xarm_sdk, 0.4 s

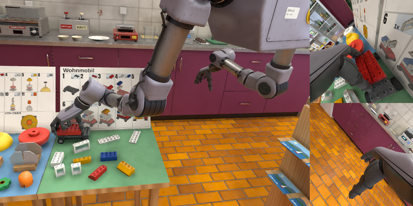R 491 -317 148, 0 0 -100, 100 0 0, 96, tips 15 -12 123, 26 105 124, 5 106 125, -16 106 122, -40 102 103. L 474 441 50, 0 1 -100, -36 -93 -1, 91, tips 14 6 125, 25 -101 125, 5 -100 125, -12 -43 55, -28 -41 51. Base. Camera -393 584 597, 76 -49 -43, -52 -85 7
right.set_servo_cartesian([490.6, -316.8, 148.0, -180.0, 0.0, 90.0])
right.set_gripper_position(850)
right.move_thumb(15.0, -12.0, 123.1)
right.move_index(25.9, 105.4, 124.4)
right.move_middle(5.0, 106.3, 125.3)
right.move_ring(-16.1, 106.2, 121.7)
right.move_little(-39.7, 102.0, 103.2)
left.set_servo_cartesian([474.0, 440.9, 50.0, -179.6, 0.1, -20.9])
left.set_gripper_position(810)
left.move_thumb(14.0, 5.9, 124.6)
left.move_index(25.5, -101.0, 125.5)
left.move_middle(5.0, -100.1, 125.0)
left.move_ring(-11.8, -42.8, 55.3)
left.move_little(-27.8, -40.5, 51.1)
base.move(0.0, 0.0, 0.0)

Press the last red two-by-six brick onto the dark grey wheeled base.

right.set_servo_cartesian([490.6, -317.0, 148.1, -180.0, 0.0, 90.0])
left.set_servo_cartesian([474.4, 439.1, 47.2, -179.9, 0.1, -20.9])
left.set_gripper_position(679)
left.move_thumb(17.6, -37.1, 124.6)
left.move_index(24.5, -79.8, 128.6)
left.move_middle(4.0, -76.2, 123.1)
left.move_ring(-11.7, -42.9, 55.2)
left.move_little(-27.6, -40.6, 51.1)
